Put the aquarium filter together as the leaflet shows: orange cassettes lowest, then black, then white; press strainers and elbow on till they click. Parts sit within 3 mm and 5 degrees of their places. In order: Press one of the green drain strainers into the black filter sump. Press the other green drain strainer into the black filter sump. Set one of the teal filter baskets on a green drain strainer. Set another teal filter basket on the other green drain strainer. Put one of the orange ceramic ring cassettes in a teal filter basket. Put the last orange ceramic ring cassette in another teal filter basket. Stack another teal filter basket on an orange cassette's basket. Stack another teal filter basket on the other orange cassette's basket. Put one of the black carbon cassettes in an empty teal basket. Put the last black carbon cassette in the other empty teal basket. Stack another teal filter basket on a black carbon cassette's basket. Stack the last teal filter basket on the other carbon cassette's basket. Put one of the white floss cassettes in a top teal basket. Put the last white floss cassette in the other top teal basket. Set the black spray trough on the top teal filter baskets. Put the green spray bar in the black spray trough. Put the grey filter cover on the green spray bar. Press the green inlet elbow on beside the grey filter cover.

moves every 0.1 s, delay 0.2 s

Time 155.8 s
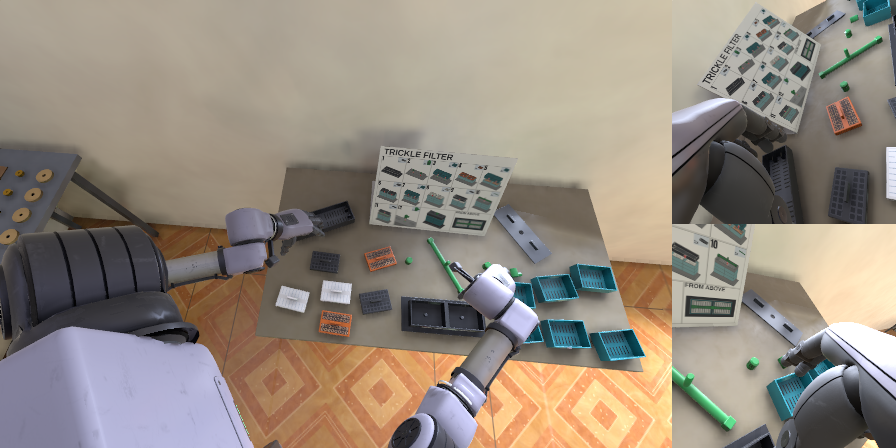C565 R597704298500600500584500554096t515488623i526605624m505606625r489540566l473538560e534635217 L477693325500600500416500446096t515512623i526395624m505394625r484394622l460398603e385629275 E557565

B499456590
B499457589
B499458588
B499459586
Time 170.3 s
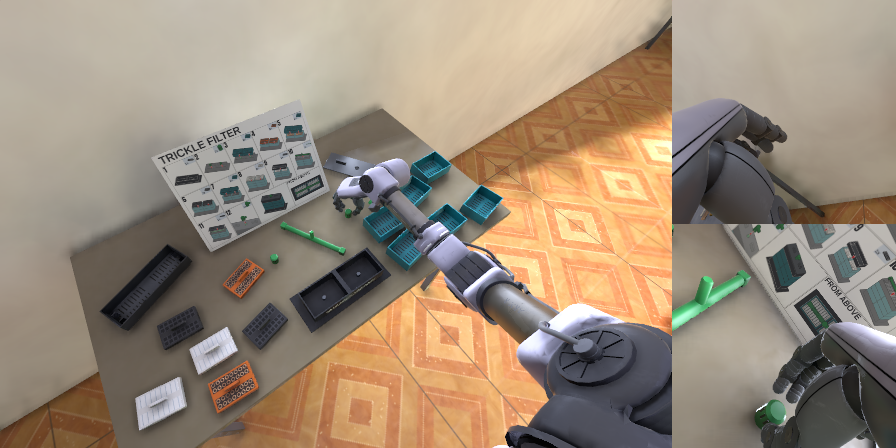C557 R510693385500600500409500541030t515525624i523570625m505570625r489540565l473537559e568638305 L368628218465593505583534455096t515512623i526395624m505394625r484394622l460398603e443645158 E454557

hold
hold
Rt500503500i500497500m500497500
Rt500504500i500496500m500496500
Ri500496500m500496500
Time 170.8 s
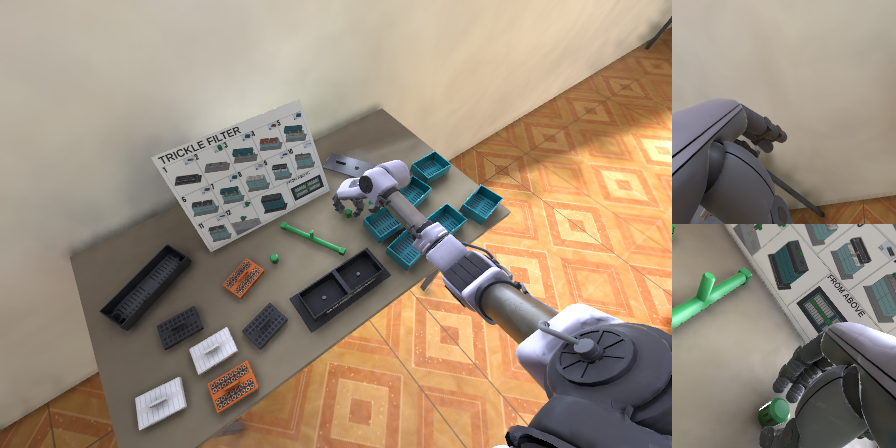C557 R510694385500600499409500541031t515524624i523570625m505570625r489540566l473538560e567638305 L368628218465593505583534455096t515512623i526395624m505394625r484394622l460398603e443645158 E454557

Rt500503500i500496500m500496500
Rt500503500i500496500m500496500
Ri500496500m500496500
Rt500503500i500495500m500496500
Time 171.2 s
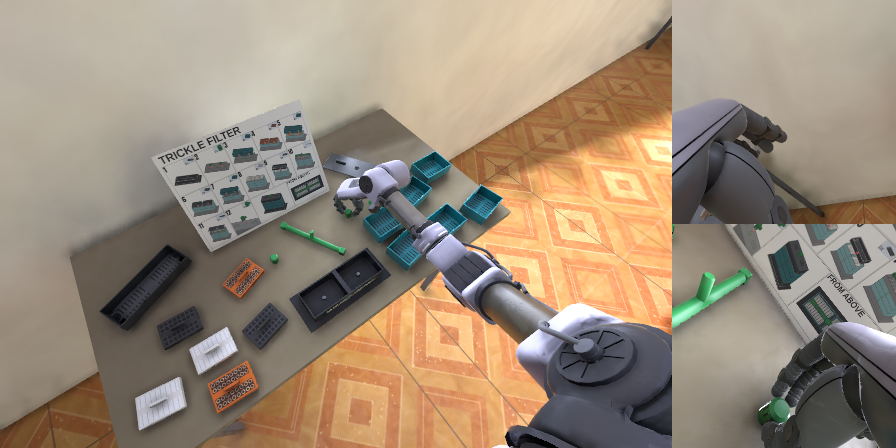C557 R510694385500600500409500541023t515528624i522566625m505565625r489540566l473538560e567638305 L368628218465593505583534455096t515512623i526395624m505394625r484394622l460398603e443645158 E454557

Rt500499500i500499500m500496500
Ri500501500m500495500
Rt500501500i500499500m500501500
Rt501514497i499492498m500496498r500500499l500500499
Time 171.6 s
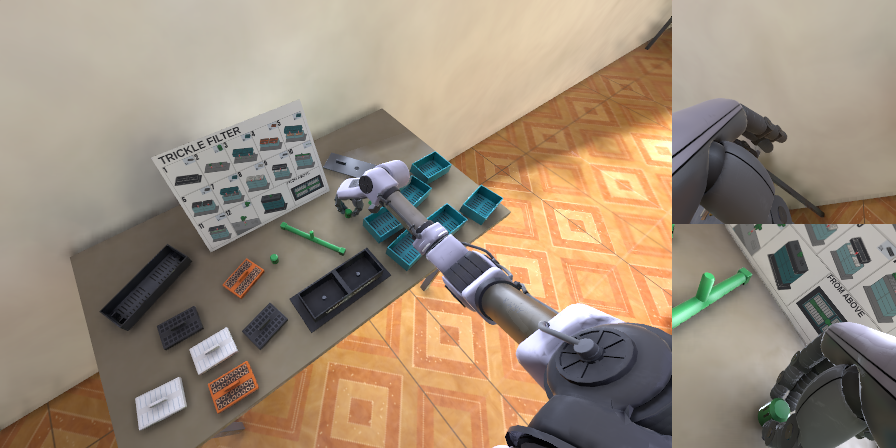C557 R510694385500600500409500541018t515528624i522562626m505560625r489540566l473538560e567638305 L368628218465593505583534455096t515512623i526395624m505394625r484394622l460398603e443645158 E454557

Rt502523493i499488496m500492496r500500497l500500497
R500497500t502518494i499490496
R500490500500499500500t502520493i499488496m500491496r500500497l500500497
R500482498500496500500t503523491i499486495m500489494r500500497
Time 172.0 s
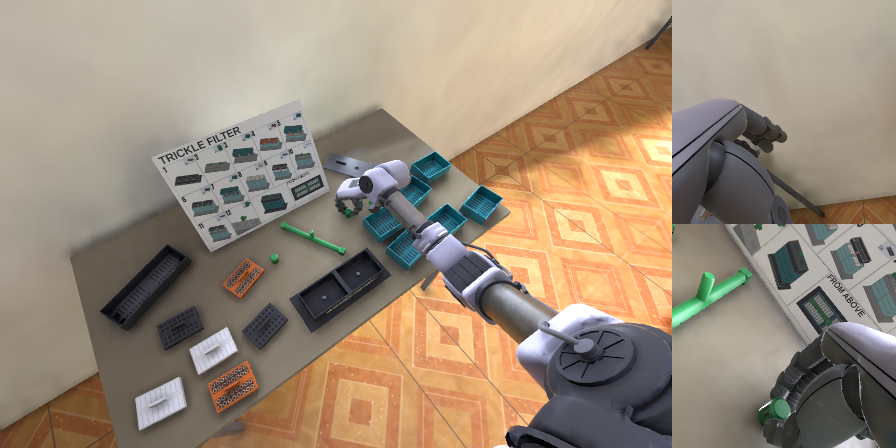C557 R510694385500600499409500542014t515531624i522561625m505559625r489540564l473538558e567638305 L368628218465593505583534455096t515512623i526395624m505394625r484394622l460398603e443645158 E454557

R501475494500491500500t503524491r500500497l500500498
R502474487500486500500t503524491r500500497l500500498
R503476478500483500500t503528489i499484494m500487494r500501497l500501498
R503481470500481500500t504531486i499482493m500485493r500501497l500501498
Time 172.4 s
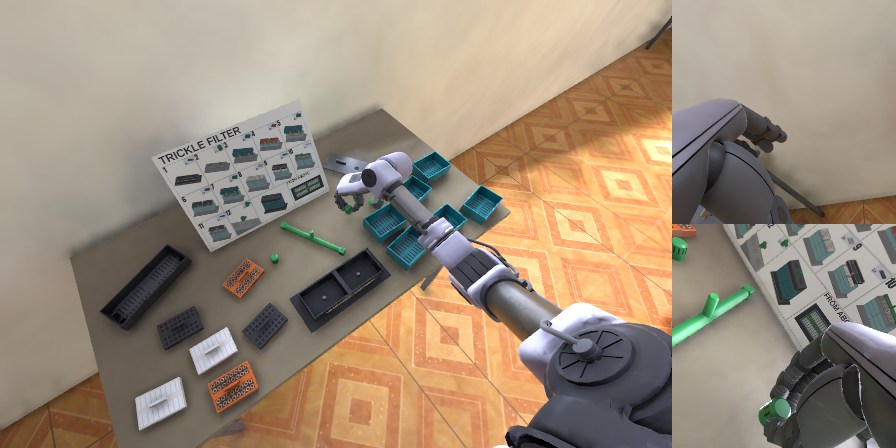C557 R510686384500600500406500534013t515532624i522561625m505559625r489540560l473538555e570637306 L368628218465593505583534455096t515512623i526395624m505394625r484394622l460398603e443645158 E454557

R504488467499481500500t504533485i498481492m500485492l500501498
R504492465499481500500r500501498l500501498
R504495464499481501500
R504497464499481501500t505532485r500502499l500501499
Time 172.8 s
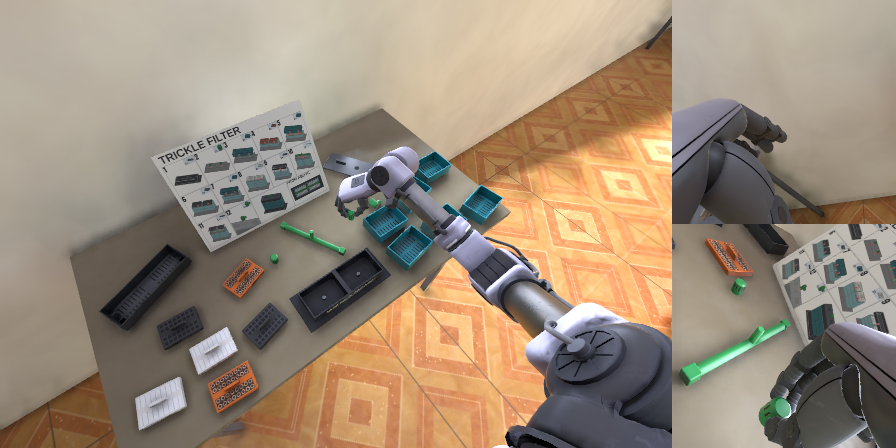C557 R512679373500600501401500511013t515532624i522561625m505559625r488541557l473539553e579635305 L368628218465593505583534455096t515512623i526395624m505394625r484394622l460398603e443645158 E454557

R504498464499481500500
R504499463499480500500
R504500464499481500500
R505502464499481500500
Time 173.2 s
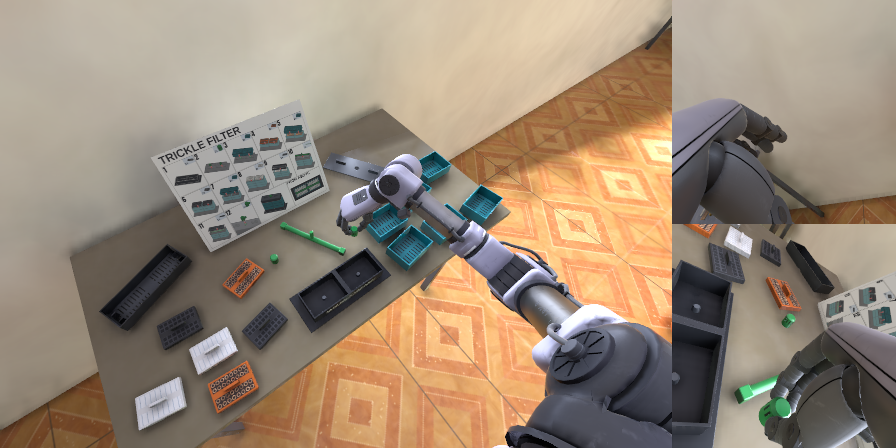C557 R513678359500600501401500484013t515532624i522561625m505559625r488543556l472540551e587635302 L368628218465593505583534455096t515512623i526395624m505394625r484394622l460398603e443645158 E454557

R504503464499481500500
R503506466499482500500
R503509470499484500500
R503514478499488500500
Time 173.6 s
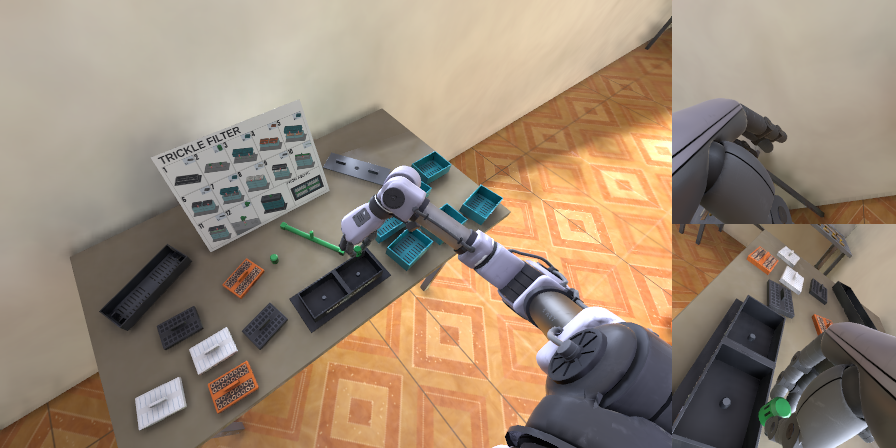C557 R515678342500600501411500455013t515532624i522561625m505559625r488543556l472540551e592635299 L368628218465593505583534455096t515512623i526395624m505394625r484394622l460398603e443645158 E454557

R501520488499493500500
R500521495
R500517499
R500509500
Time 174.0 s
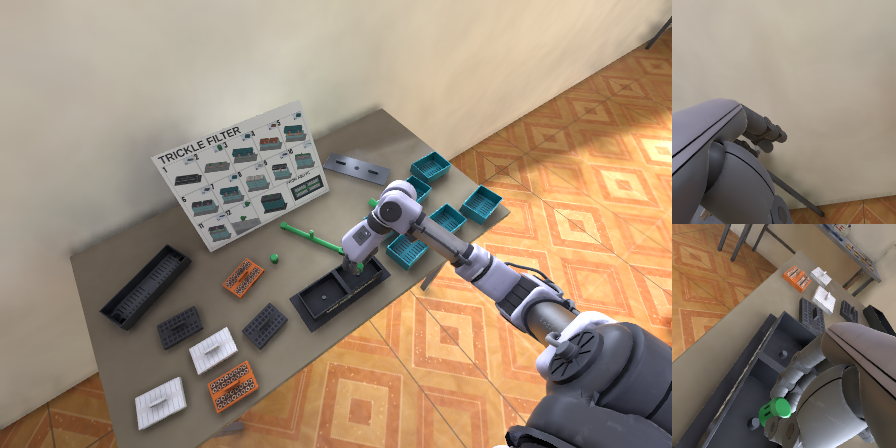C557 R516685334500600500419500442013t515532624i522561625m505559625r488543556l472540551e591639294 L368628218465593505583534455096t515512623i526395624m505394625r484394622l460398603e443645158 E454557

R500504501
R500501500
hold
hold
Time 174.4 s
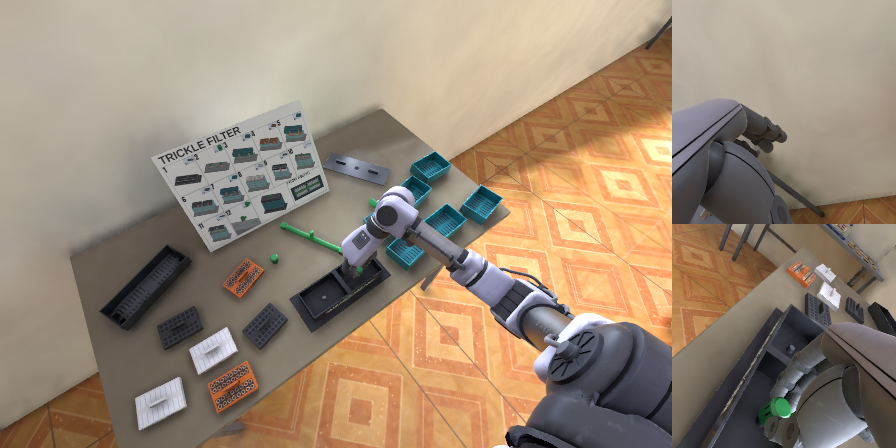C557 R516689334500600499419500442013t515532624i522561625m505559625r488543556l472540551e589641292 L368628218465593505583534455096t515512623i526395624m505394625r484394622l460398603e443646158 E454557

R500501500
R501503501499499502500
R501505501
R501505501499500502500
R500504500
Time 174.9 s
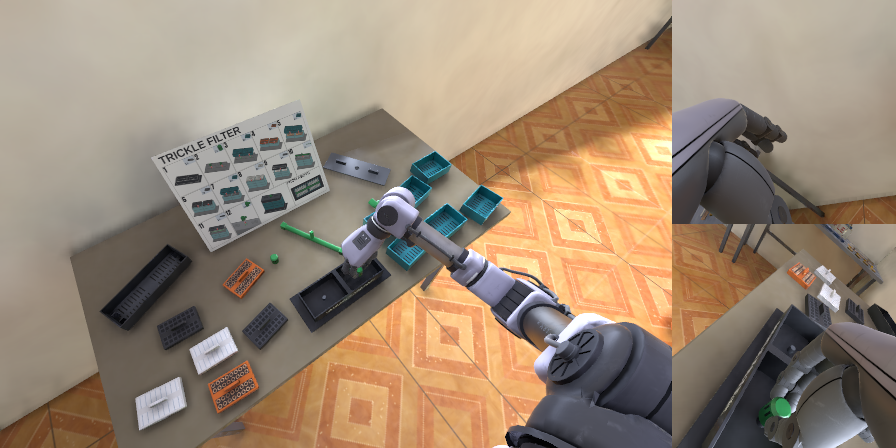C557 R516689334498600499419498441013t515532624i522561625m505559625r488543556l472540551e589641292 L368628218465593505583534455096t515512623i526395624m505394625r484394622l460398603e443646158 E454557

R500505500
R500505500
R500505500
R500504499
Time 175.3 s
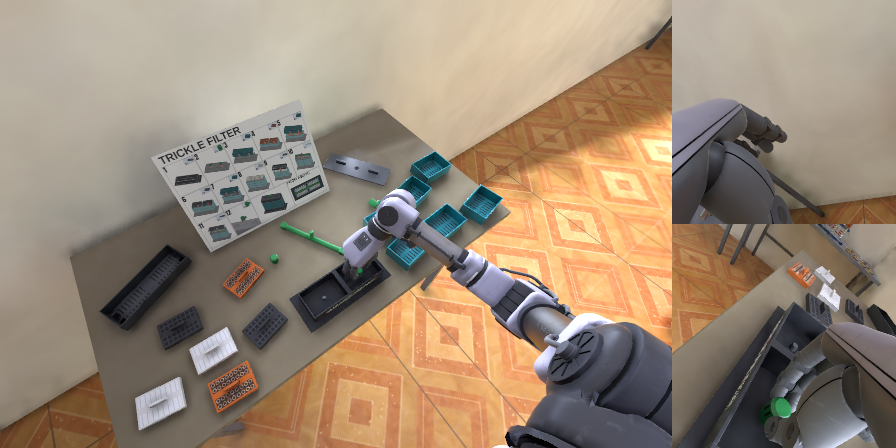C557 R516692334497600498419496442013t515532624i522561625m505559625r488543556l472540551e589641292 L368628218465593505583534455096t515512623i526395624m505394625r484394622l460398603e443645158 E454557

R500505499
R501506498
R502507498
R502509497500500499500
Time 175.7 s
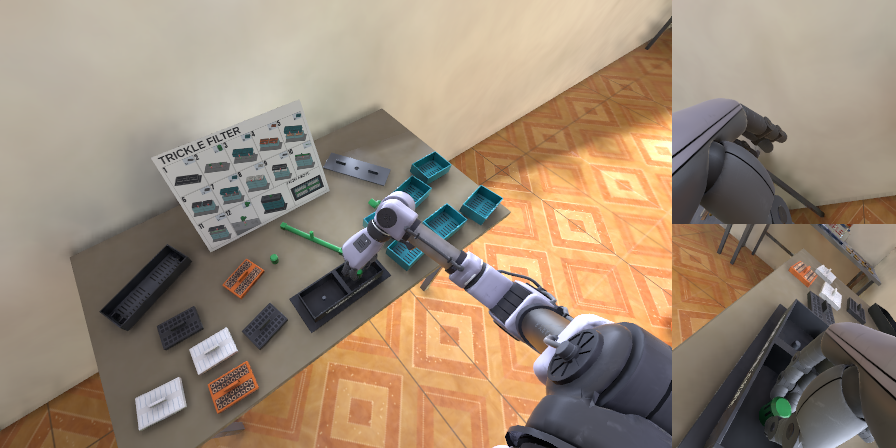C557 R516693334497600498419496442013t515532623i522561625m505559625r488543556l472540551e588642291 L368628218465593505583534455096t515512623i526395624m505394625r484394622l460398603e443646158 E454557

R502511496
R500500499500500500500
hold
hold
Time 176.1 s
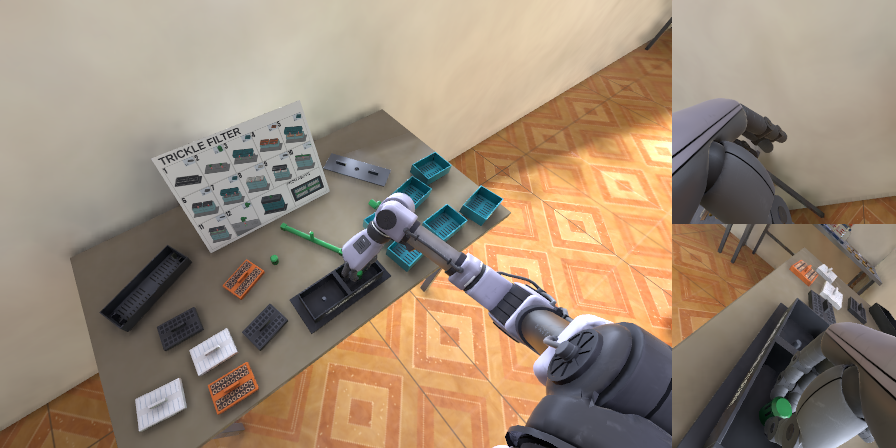C557 R516694333497600499419497441013t515532623i522561625m505559624r488543556l472540551e588642290 L368628218465593505583534455096t515512623i526395624m505394625r484394622l460398603e443646158 E454557

hold
hold
hold
R500500500499500499500t503526490i499485495m500487494
Rt501511497i500494498m500495498
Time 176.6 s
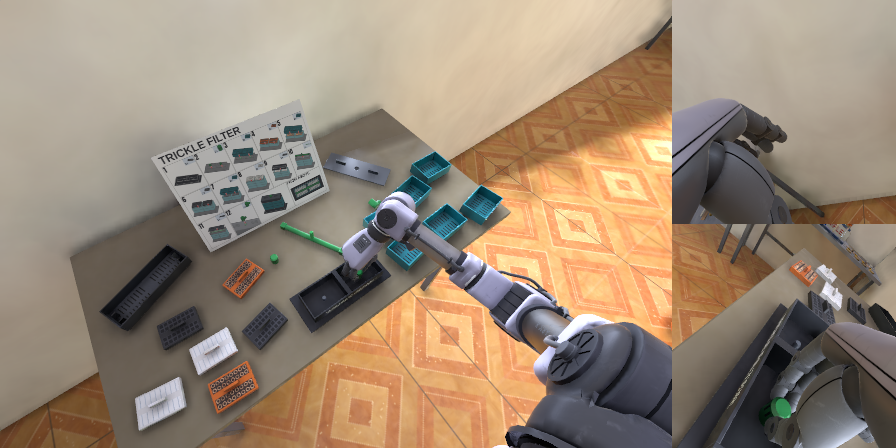C557 R516693334497600499419497441013t515532623i522561625m505559624r488543556l472540551e588642291 L368628218465593505583534455096t515512623i526395624m505394625r484394622l460398603e443645158 E454557

Rt500499500i500500499m500500499
R501500500i500501500m500501500
hold
R501499500t500500499i500501500m500501500
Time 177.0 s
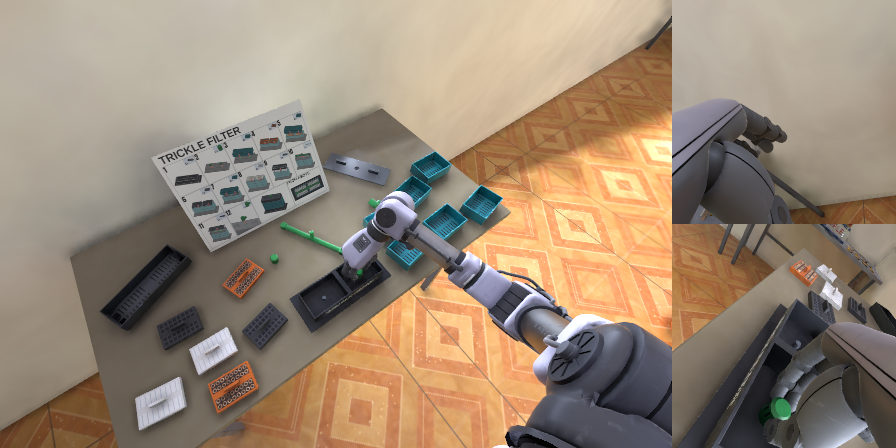C557 R516693334498600498419497442015t515531624i522562625m505560625r488543556l472540551e588642291 L368628218465593505583534455096t515512623i526395624m505394625r484394622l460398603e443645158 E454557

R500498499t500498500i500502500m500502500
R500496499t500494500i501506500m500507500r500499502l500499502
R500491500t500491501i501509500m500512500r500499505l500499504
R499485501t500494501i501506500m500509500r500499505l500499504
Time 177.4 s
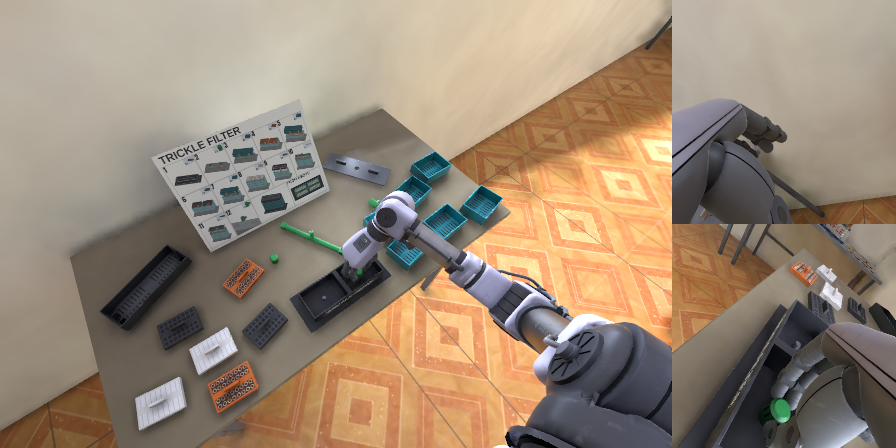C557 R516692333498600498419497442020t515529623i522565625m505563625r488543556l472540551e588642291 L368628218465593505583534455096t515512623i526395624m505394625r484394622l460398603e443646158 E454557

R495476501m500504500r500499505l500499505
R489471502r500499505l500499504
R473475506r500499504l500499503
R458485509500500500500r500499503
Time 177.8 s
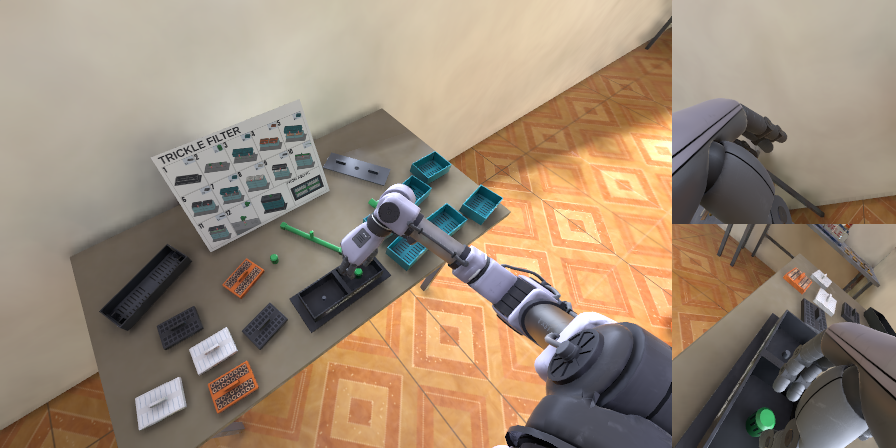C557 R515685334498600498419497441036t514521624i523572625m505573625r488541562l473538557e590640293 L368628218465593505583534455096t515512623i526395624m505394625r484394622l460398603e443645158 E454557

R447492510501500499500l500500501
R445496510
R446498510
R446499510501501499500
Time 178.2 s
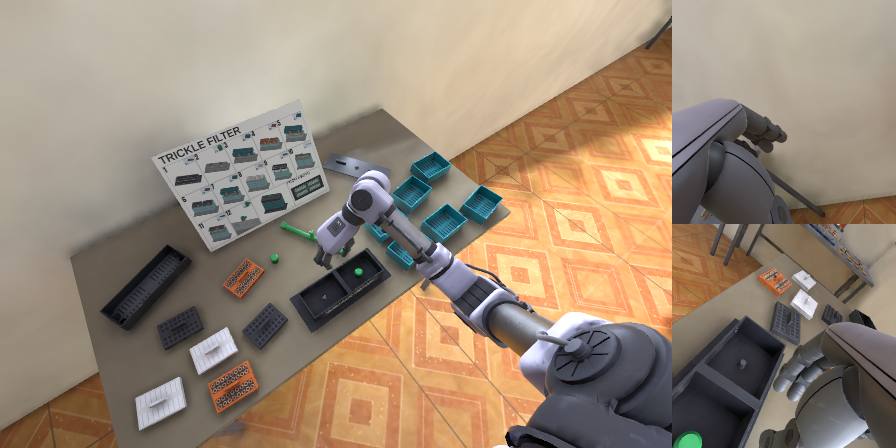C557 R498679337498600498419498442036t514521624i523572625m505573625r489540566l473538559e571644295 L368627218464593505583534455096t515512623i526395624m505394625r484394622l460398603e443646158 E454557

R446501510
R447503510501500499500
R452504509
R458505508
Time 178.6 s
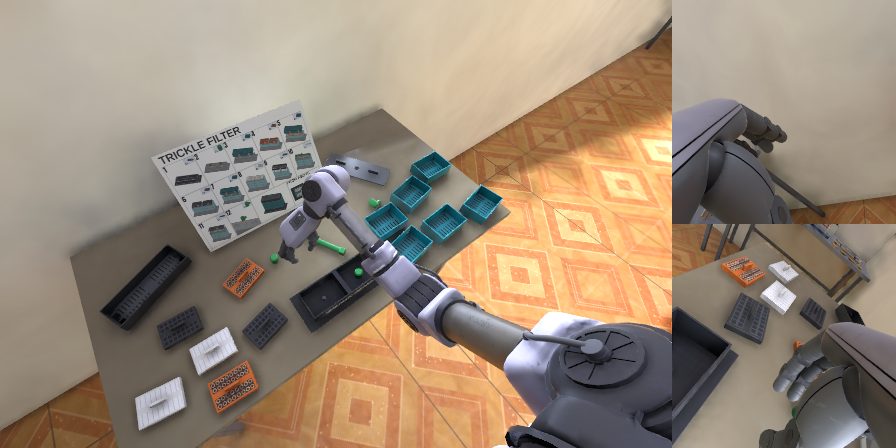C557 R475679341500600498419499442036t514521624i523572625m505573625r489540566l473538559e543643295 L368628218464593505583534455096t515512623i526395624m505394625r484394622l460398603e443646158 E454557

R467508507
R476511505
R486511503501501499500
R493509502
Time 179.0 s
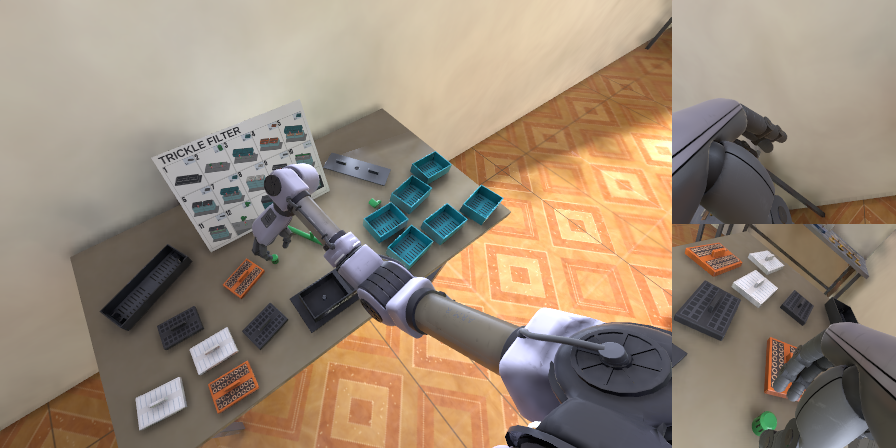C557 R459682345500600498419499442036t514521624i523572625m505573625r489540566l473538559e525634297 L368628218464593505583534455096t515512623i526395624m505394625r484394622l460398603e443646158 E454557

R498506501501500500500
hold
hold
hold
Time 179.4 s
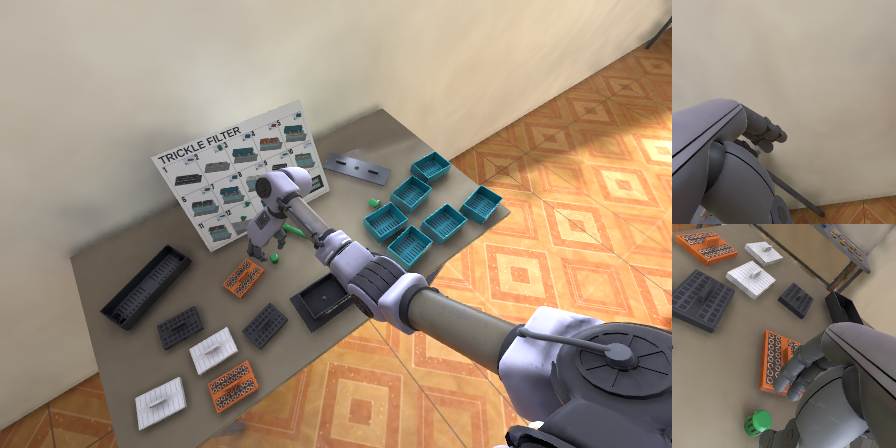C557 R456685345501600499419500442036t514521624i523572625m505573625r489540566l473538559e520630298 L368628218465593505583534455096t515512623i526395624m505394625r484394622l460398603e443646158 E454557

R499508500t501501500
R499516500501501501500t501506499i500497500m500498500
R499520500t500502500i500499500m500499500
R500518500t500502500i500499500
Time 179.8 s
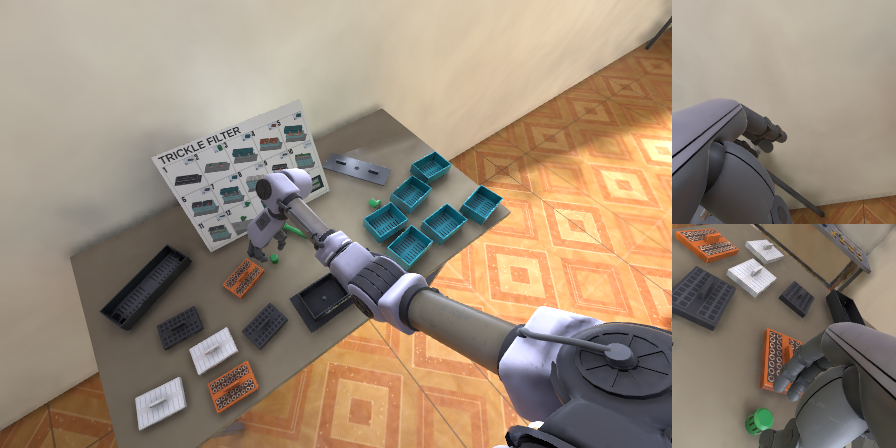C557 R456687345501600499418500442035t515522624i523572625m505573625r489540566l473538559e520630298 L368628218465593505583534455096t515512623i526395624m505394625r484394622l460398603e443645158 E454557

R500513500t500498500m500499500
R500508500
R500504500t500499500
hold
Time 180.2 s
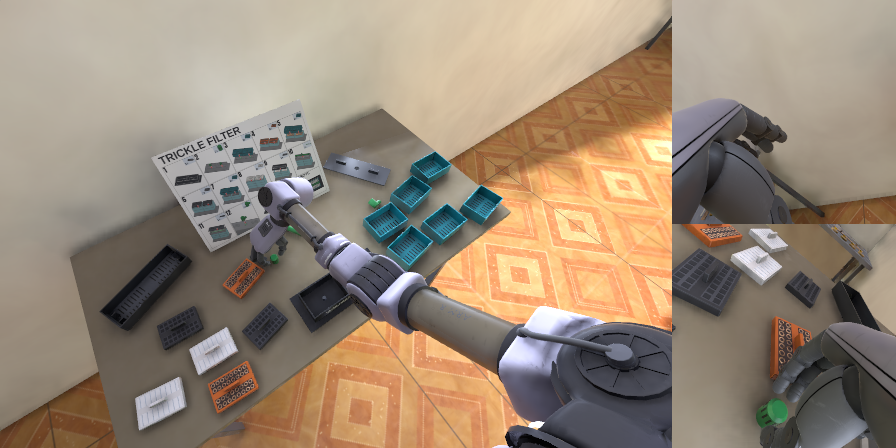C557 R456694345500600500418500443032t515524624i523571625m505571625r489540566l473538559e520630298 L368628218465593505583534455096t515512623i526395624m505394625r484394622l460398603e443646158 E454557

hold
Rt500501500i500498500m500499500
Rt500504500i500495500m500496500
Rt500504500
Rt500504500i500495500m500496500
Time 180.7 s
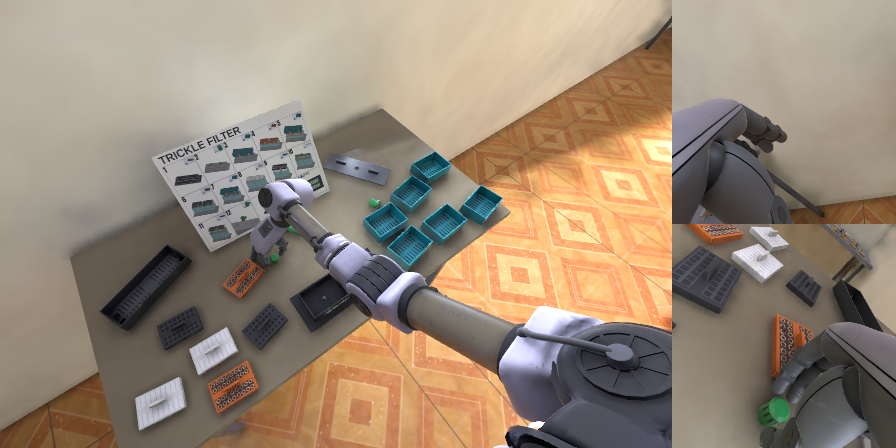C557 R456694345500600500418500443030t515524624i522569625m505570625r489540566l473538559e520630298 L368628218465593505583534455096t515512623i526395624m505394625r484394622l460398603e443646158 E454557

Rt500504500i500495500m500496500
Ri500495500m500496500
Rt500504500i499495500m500496500
Rt500499500i500499499m500496500
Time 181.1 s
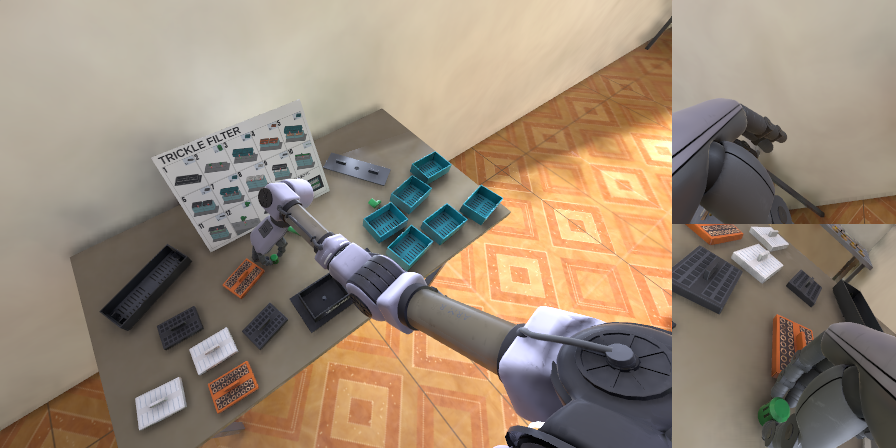C557 R456694345500600500418500443020t515529624i522563626m505564625r489540566l473538559e520630298 L368628218465593505583534455096t515512623i526395624m505394625r484394622l460398603e443646158 E454557

Ri500500499m500496500
Rm500496501
Rm500498500
Rt501514497i500495499m500496498r500500499l500500499
